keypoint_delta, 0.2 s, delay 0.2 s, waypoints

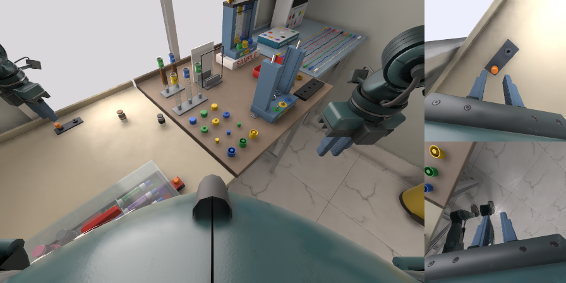R 264 317 224, 0 100 0, 100 0 1, 22. L -541 395 416, 0 100 -1, 95 0 -30, 32. Base. Head 0 52. Camera 1313, 0 79 62, 100 0 0

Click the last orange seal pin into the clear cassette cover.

L499511501495500499505500497 B500500500 E500499
